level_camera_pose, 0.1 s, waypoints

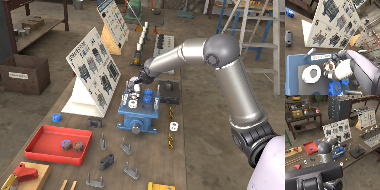R 13 556 894, -1 100 0, -49 0 87, 27, tips 12 19 104, 20 58 105, 5 59 105, -8 34 50. Base. Camera 677, 4 52 85, 100 -8 0
R503639474499600500451500587027t500500500i500500500m500500500r500500500 B500500500

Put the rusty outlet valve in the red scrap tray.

R503632474500600500451500587013t502517496i499491498m500492498r500500499 B501501500
